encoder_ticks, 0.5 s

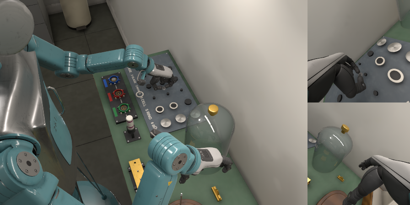R joints 36 32 -7 125 32 -109 24, 478 -283 218, 0 0 -100, 100 0 0, 96, tips 15 -12 123, 21 106 124, 4 106 125. L joints 29 20 -27 100 11 -77 29, 539 187 40, 1 0 -100, -100 2 -1, 3, tips 18 -33 106, 19 -59 107, 7 -44 64. Torso joints 324. Base. Camera 261 -584 955, 18 61 -77, 94 -33 -4
2457,2412,1967,3473,2416,808,2327,96,15,-12,123,21,106,124,4,106,125,2381,2278,1736,3185,2178,1170,2374,3,18,-33,106,19,-59,107,7,-44,64,324,0,0,2048

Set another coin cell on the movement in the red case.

2456,2412,1966,3473,2415,808,2327,96,15,-12,123,21,106,124,4,106,125,2147,2437,1807,3469,2219,1160,2413,0,18,-35,105,19,-56,106,7,-44,64,324,0,0,2048
